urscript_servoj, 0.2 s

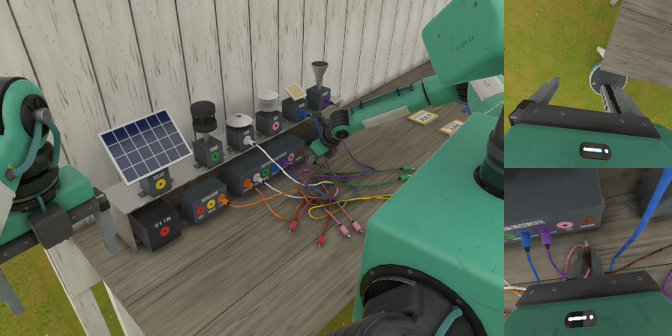R joints 86 65 -115 89 64 -36 46, 666 -491 52, 50 -3 -86, -7 -100 0, 13. L joints 120 74 -86 118 -66 115 -130, 413 389 453, 0 0 -100, 0 -100 0, 110. Torso joints 725. Base. Camera 18 453 814, 58 -58 -57, -73 -68 -5
servoj([1.4954, 1.1285, -2.0061, 1.5528, 1.1181, -0.6332, 0.7978]) # right
rq_move(224) # right
servoj([2.1024, 1.2994, -1.5000, 2.0663, -1.1487, 2.0005, -2.2767]) # left
rq_move(0) # left
set_torso([0.725])
set_base([0.000, 0.000, 0.0000])

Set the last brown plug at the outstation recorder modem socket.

servoj([1.4971, 1.1058, -2.0119, 1.5050, 1.1452, -0.6118, 0.7693]) # right
rq_move(255) # right
servoj([2.0965, 1.3037, -1.5033, 2.0720, -1.1547, 1.9933, -2.2785]) # left
set_torso([0.729])
set_base([0.000, 0.000, 0.0003])
